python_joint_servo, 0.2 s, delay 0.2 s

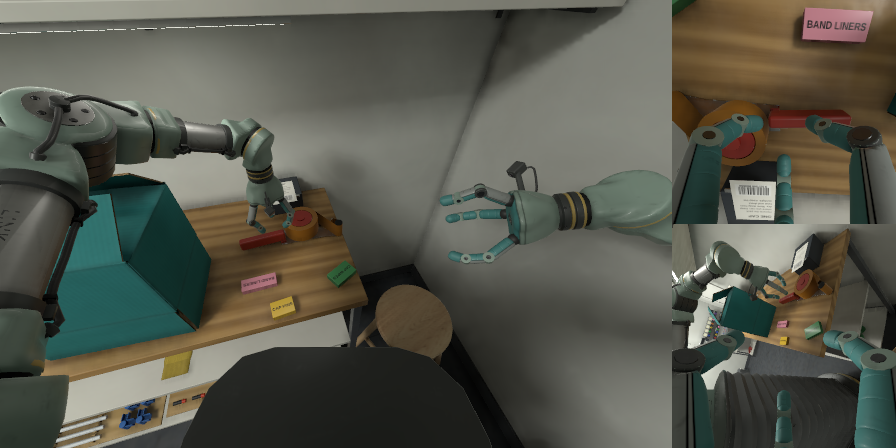R joints 70 80 -69 117 -56 53 -73, 431 -222 1049, 24 88 -42, -12 -40 -91, 99, tips 0 -57 147, 50 29 146, -50 29 147. L joints 106 22 -128 74 -86 77 160, 594 177 897, 0 0 -100, -76 65 0, 56, tips 0 36 147, 31 -18 146, -31 -18 147. Torso joints 338. Base. Head 0 45. Camera 107 -2 1375, 71 0 -71, 0 -100 0
right.servo_j([1.214, 1.391, -1.201, 2.050, -0.976, 0.931, -1.267])
right.gripper.move(0.099)
right.move_thumb(0.000, -0.057, 0.147)
right.move_index(0.050, 0.029, 0.146)
right.move_middle(-0.050, 0.029, 0.147)
left.servo_j([1.855, 0.377, -2.237, 1.296, -1.505, 1.338, 2.785])
left.gripper.move(0.056)
left.move_thumb(0.000, 0.036, 0.147)
left.move_index(0.031, -0.018, 0.146)
left.move_middle(-0.031, -0.018, 0.147)
torso.move(0.338)
base.move(0.000, 0.000, 0.000)
head.move(0.001, 0.782)

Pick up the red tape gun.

right.gripper.move(0.100)
right.move_thumb(0.000, -0.058, 0.147)
right.move_index(0.049, 0.029, 0.146)
left.servo_j([1.772, 0.370, -2.241, 1.279, -1.531, 1.265, 2.825])
head.move(0.002, 0.781)
